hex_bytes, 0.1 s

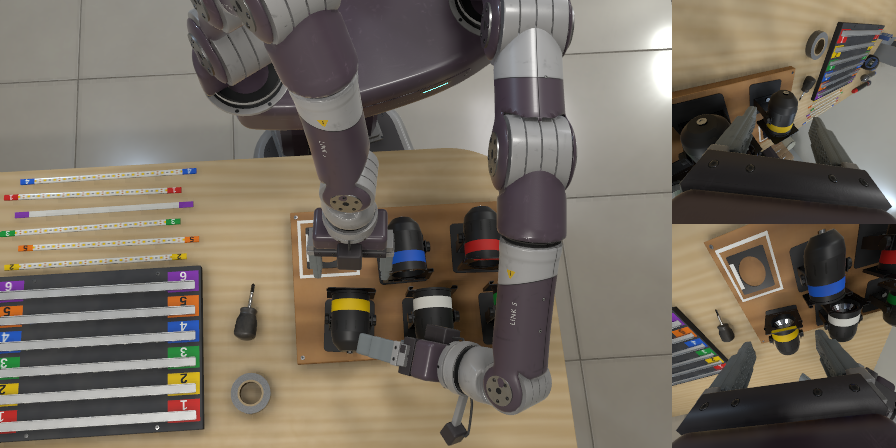R 32 1045 246, 4 97 -24, 100 -5 -3, 84. L 84 1083 136, -64 72 27, -74 -67 2, 74. Base. Camera 1203, 1 96 28, 100 -1 0

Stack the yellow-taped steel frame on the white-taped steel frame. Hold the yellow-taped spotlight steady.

7FB80783781E81C7F71B58067F38128017F6802361800800800
